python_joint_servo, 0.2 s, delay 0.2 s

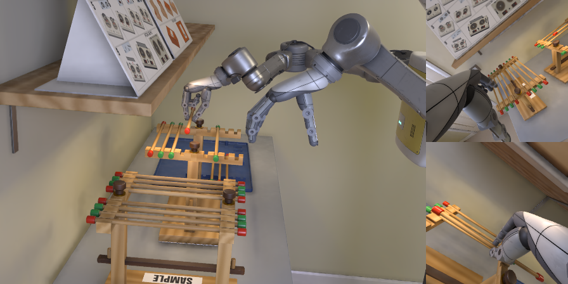R joints 78 50 -75 104 40 -69 81, 761 -115 336, 19 3 -98, 98 2 19, 0, tips 17 38 134, 17 60 136, 7 48 72, -11 46 63. L joints 22 86 8 130 80 -89 46, 519 431 460, 0 0 -100, -100 0 0, 104, tips 9 10 133, 25 -112 135, 6 -113 135, -11 -113 131. Torso joints 890. Base. Camera 616 1404 755, 4 -95 -31, -100 -7 6
right.servo_j([1.355, 0.872, -1.317, 1.817, 0.706, -1.197, 1.412])
right.gripper.move(0.000)
right.move_thumb(0.017, 0.038, 0.134)
right.move_index(0.017, 0.060, 0.136)
right.move_middle(0.007, 0.048, 0.072)
right.move_ring(-0.011, 0.046, 0.063)
left.servo_j([0.390, 1.498, 0.137, 2.275, 1.390, -1.547, 0.797])
left.gripper.move(0.104)
left.move_thumb(0.009, 0.010, 0.133)
left.move_index(0.025, -0.112, 0.135)
left.move_middle(0.006, -0.113, 0.135)
left.move_ring(-0.011, -0.113, 0.131)
torso.move(0.890)
base.move(0.000, 0.000, 0.000)

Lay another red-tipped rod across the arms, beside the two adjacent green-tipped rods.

right.servo_j([1.363, 0.735, -1.373, 1.748, 0.613, -1.236, 1.486])
right.move_thumb(0.017, 0.045, 0.132)
right.move_index(0.018, 0.054, 0.134)
left.servo_j([0.399, 1.503, 0.136, 2.275, 1.398, -1.550, 0.801])
torso.move(0.888)
